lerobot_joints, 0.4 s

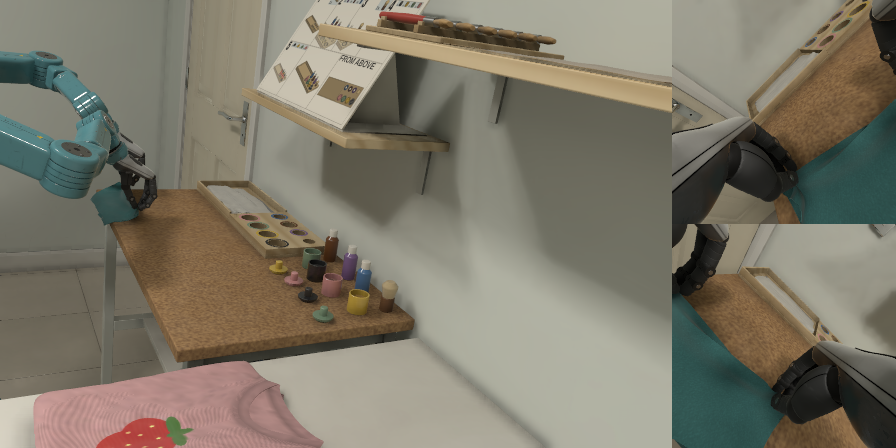R joints 79 31 -78 111 37 -88 76, 534 -92 40, 0 0 -100, 100 -1 0, 0, tips 15 43 122, 21 55 125, 4 56 124. L joints 100 31 -101 108 48 -73 86, 553 100 45, 0 0 -100, -100 0 0, 0, tips 16 -41 123, 21 -54 125, 4 -52 124. Torso joints 238. Base. Camera 199 -1621 563, 49 81 -32, 87 -47 15
{"right_j1.pos": 79.0, "right_j2.pos": 30.9, "right_j3.pos": -78.1, "right_j4.pos": 111.3, "right_j5.pos": 36.9, "right_j6.pos": -88.2, "right_j7.pos": 76.0, "right_grip.pos": 0, "right_thumb_x.pos": 15.1, "right_thumb_y.pos": 42.6, "right_thumb_z.pos": 122.3, "right_index_x.pos": 20.9, "right_index_y.pos": 54.9, "right_index_z.pos": 124.9, "right_middle_x.pos": 4.4, "right_middle_y.pos": 55.6, "right_middle_z.pos": 124.2, "left_j1.pos": 99.8, "left_j2.pos": 31.5, "left_j3.pos": -101.3, "left_j4.pos": 107.7, "left_j5.pos": 48.0, "left_j6.pos": -73.2, "left_j7.pos": 85.9, "left_grip.pos": 0, "left_thumb_x.pos": 15.9, "left_thumb_y.pos": -40.7, "left_thumb_z.pos": 122.6, "left_index_x.pos": 21.2, "left_index_y.pos": -53.5, "left_index_z.pos": 124.5, "left_middle_x.pos": 4.4, "left_middle_y.pos": -52.0, "left_middle_z.pos": 124.1, "t1.pos": 238.3, "forward.pos": 0.0, "left.pos": 0.0, "turn_left.pos": 0.0}

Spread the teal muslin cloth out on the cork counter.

{"right_j1.pos": 77.7, "right_j2.pos": 30.7, "right_j3.pos": -78.7, "right_j4.pos": 109.5, "right_j5.pos": 35.3, "right_j6.pos": -86.2, "right_j7.pos": 75.6, "right_grip.pos": 0, "right_thumb_x.pos": 16.9, "right_thumb_y.pos": 51.5, "right_thumb_z.pos": 119.1, "right_index_x.pos": 20.2, "right_index_y.pos": 45.8, "right_index_z.pos": 122.0, "right_middle_x.pos": 4.5, "right_middle_y.pos": 53.7, "right_middle_z.pos": 122.6, "left_j1.pos": 97.7, "left_j2.pos": 30.7, "left_j3.pos": -102.0, "left_j4.pos": 105.3, "left_j5.pos": 45.8, "left_j6.pos": -71.4, "left_j7.pos": 85.9, "left_grip.pos": 0, "left_thumb_x.pos": 16.6, "left_thumb_y.pos": -50.8, "left_thumb_z.pos": 118.7, "left_index_x.pos": 20.4, "left_index_y.pos": -45.8, "left_index_z.pos": 121.4, "left_middle_x.pos": 4.7, "left_middle_y.pos": -49.5, "left_middle_z.pos": 123.3, "t1.pos": 238.3, "forward.pos": 0.2, "left.pos": 0.0, "turn_left.pos": 0.0}
